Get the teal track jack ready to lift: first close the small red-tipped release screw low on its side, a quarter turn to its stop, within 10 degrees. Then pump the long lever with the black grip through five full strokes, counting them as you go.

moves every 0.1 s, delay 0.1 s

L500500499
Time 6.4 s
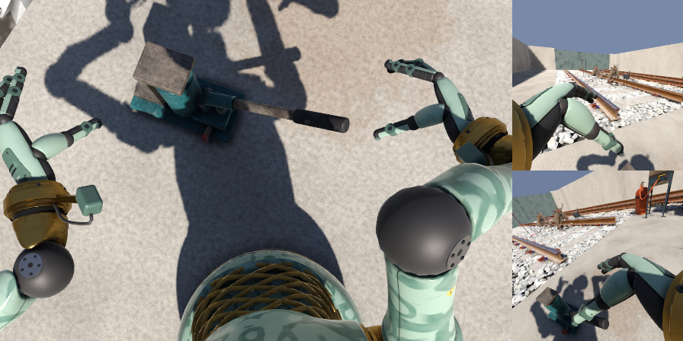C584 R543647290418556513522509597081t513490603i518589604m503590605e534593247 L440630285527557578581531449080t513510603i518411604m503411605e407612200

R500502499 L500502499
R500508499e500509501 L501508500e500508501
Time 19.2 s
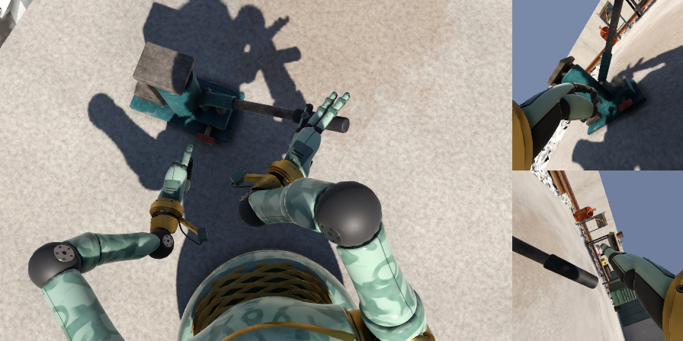C584 R529698286554581524536452580025t547587563i522621581m503629586e526626251 L460746277504591541492541409000t528434579i524408602m504467554e423672231

R508524497 L487489496e487490491
R509527497500500499500 L483487496e484490487
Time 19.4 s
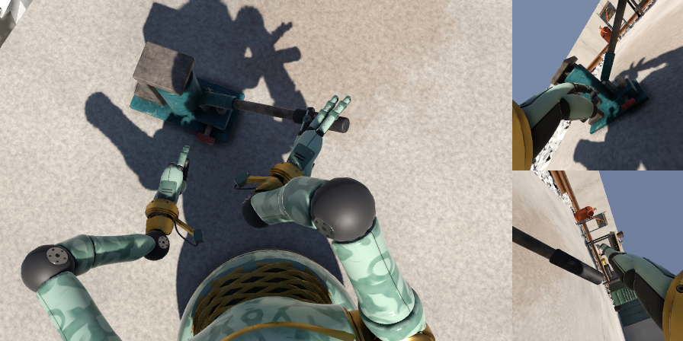C584 R531704285554581524536452580025t547587563i522621581m503629586e524630253 L456743276504591541492541409000t528434579i524408602m504467554e420669229

R507523497 L482486496e485488487
R505517498e502516510 L482486495
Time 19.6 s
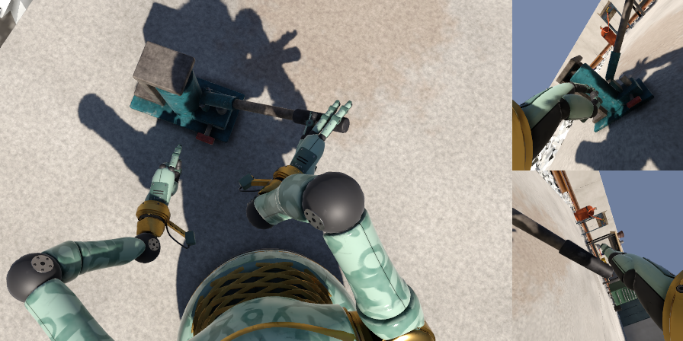C584 R533709284555580524535452580025t547587563i522621581m503629586e522635255 L452740275504591541492541409000t528434579i524408602m504467554e416666226

R506516497500500503500e508515512 L484488496
R509519496502500507500e508515511 L487490497
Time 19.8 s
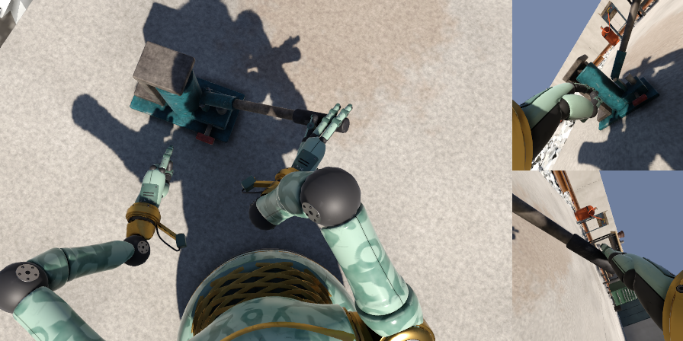C584 R534712284554580524535452580025t547587563i522621581m503629585e522636256 L449738275504591541492541409000t528434579i524408602m504467554e415665225

R513530495503500512500i500498502m500499501 L491492497
R516542494504501515500t501500500i500498502 L493495498
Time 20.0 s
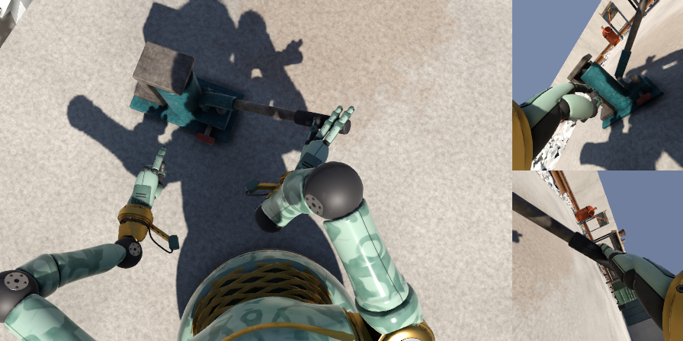C584 R535715284549583527537452579027t547587563i523623579m504631582e524639259 L447736274504591541492541409000t528434579i524408602m504467554e413662222

R515547493504501517500m500498503 L496497499
R512549494504501518500i500498502m499498503
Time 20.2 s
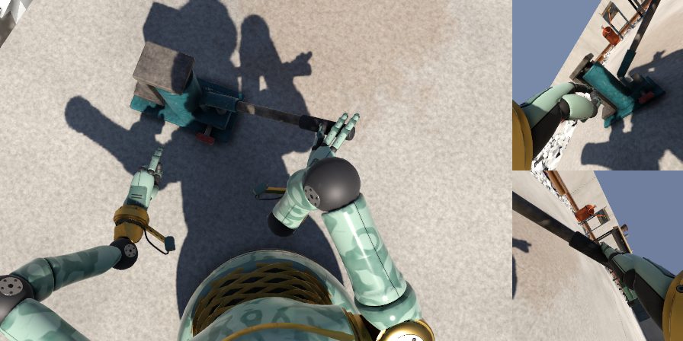C584 R538724283540586531543453577027t547588562i523622579m504632581e525645261 L445735274504591541492541409000t528434579i524408602m504467554e412661221

R509550495504501518500t499500501i499497503 L501500500
R507550495503501517500t500499501m498495507
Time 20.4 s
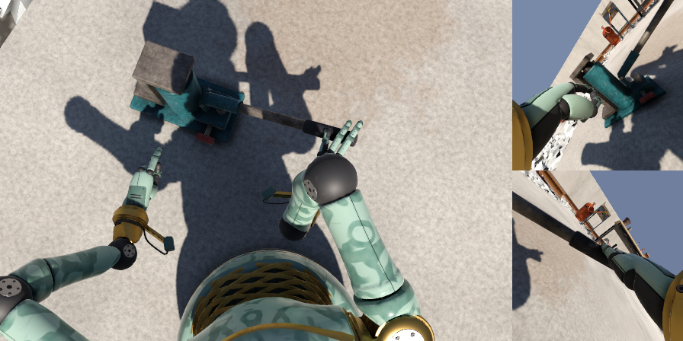C584 R540734282529589535548455575028t547588561i523622579m505634579e525654263 L445734274504591541492541409000t528434579i524408602m504467554e411661220

R504545496502500515500m498494508
R502537497502500513500i498497504m498493509
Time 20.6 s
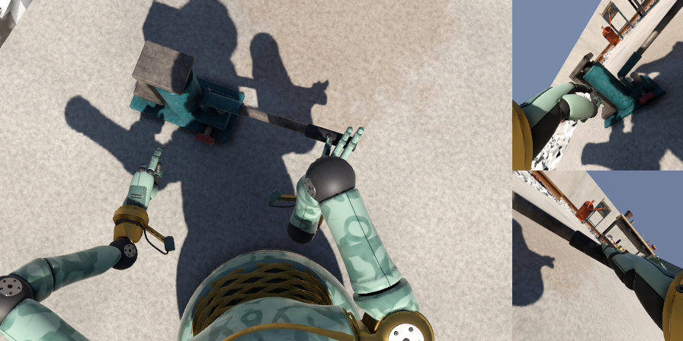C584 R540743282519590538553457573028t548588561i523622579m505635578e527663264 L445735274504591541492541409000t528434579i524408602m504467554e411661221

R501526498500501510500t499499502i498497505m497492510
R501517498499501506500i498496505m497491511
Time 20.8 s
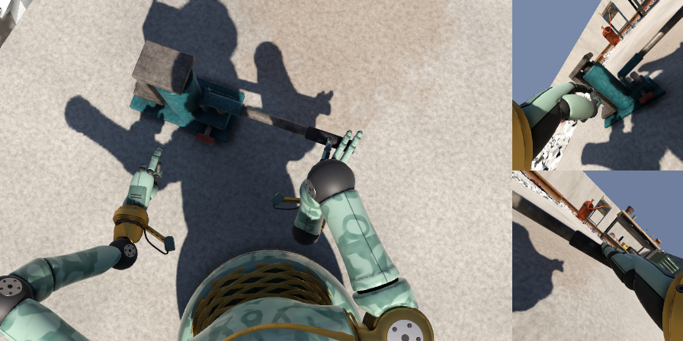C584 R540749282513590541555459573028t548587561i524622579m506634579e528670264 L445735274504591541492541409000t528434579i524408602m504467554e411661221

Rt500499502m496491511
Ri497495506m496491511
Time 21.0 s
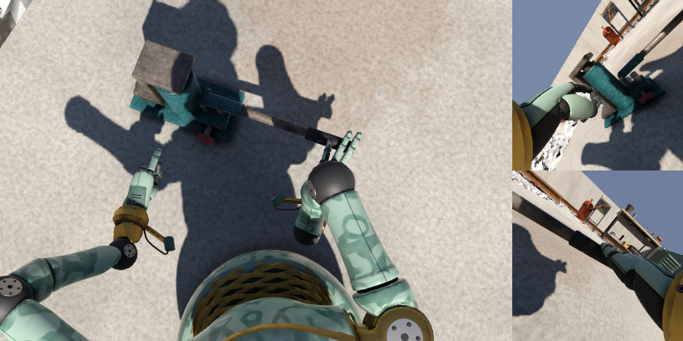C584 R540750282512590542556459572028t548587562i524622579m506633580e529672264 L445735274504591541492541409000t528434579i524408602m504467554e411661220

Rt500499502i497495506m495491511
Rt499499503m495490512
R500507498t498499503i496495506m494489513
R500496498495501499500i496494507
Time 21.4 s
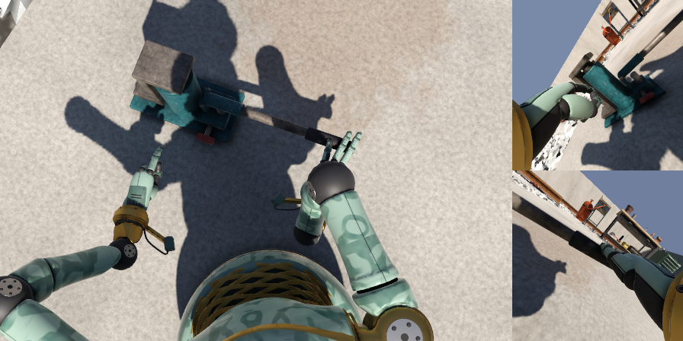C584 R540750282512590542556459572028t548587563i523621580m505632581e529672264 L445735274504591541492541409000t528434579i524408602m504467554e412661221

R500483498493501494500t497500502m494487514
R498468499493501490500m496487513
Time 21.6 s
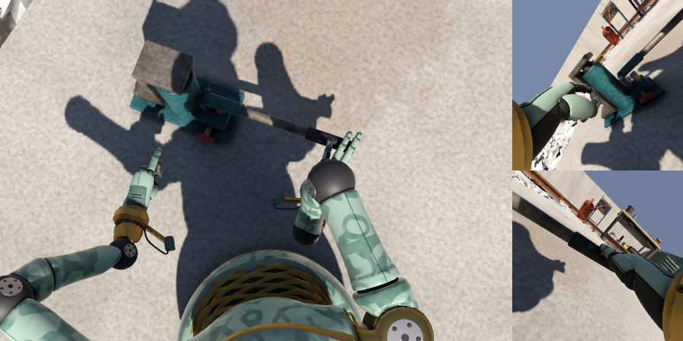C584 R541748282515591540554459573025t547586564i521619583m503629585e528670264 L446735274504591541492541409000t528434579i524408602m504467554e412661221

R496459500494501487500
R493456501494501485500t500501499
